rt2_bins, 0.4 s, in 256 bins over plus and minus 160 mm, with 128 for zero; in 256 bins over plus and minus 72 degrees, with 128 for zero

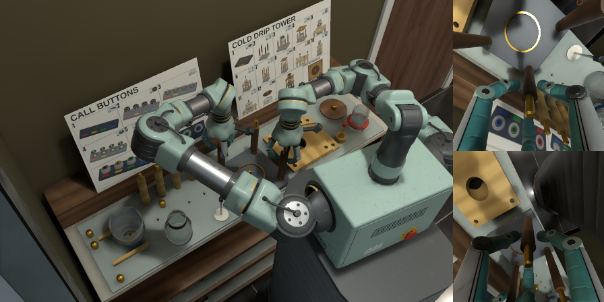R 356 40 167, 0 0 -100, -68 74 0, 33, tips 0 -25 146, 21 12 146, -21 12 146. L 462 208 165, 0 0 -100, -98 20 0, 34, tips 0 26 146, 21 -12 146, -21 -12 146. Base. Camera -392 571 1345, 56 -25 -79, -41 -91 0

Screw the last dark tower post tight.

0 128 128 129 128 128 215 189 128 128 128 128 129 128 128 128 128 128 128 128 128 128 212 190 128 128 128 128 128 128 128 128 128 128 128 128
